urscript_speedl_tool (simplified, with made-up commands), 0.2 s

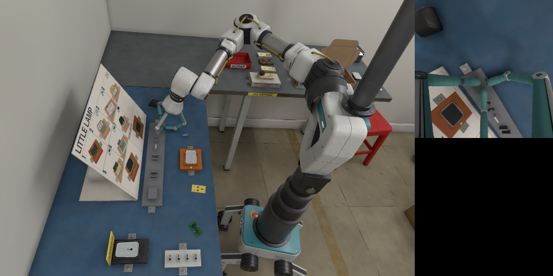R -100 874 799, -30 96 -2, 54 15 -83, 16, tips 0 -15 168, 13 7 167, -12 7 167. Base. Camera 864, 9 74 66, 99 -12 0

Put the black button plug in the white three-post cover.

speedl(in_tool([0.001, 0.002, -0.015, -0.02, 0.04, -0.05]), a=5)
rq_move(231)
set_thumb([0.000, 0.000, 0.000])
set_index([0.000, 0.000, 0.000])
set_middle([0.000, 0.000, 0.000])
set_base([0.000, 0.000, 0.00])
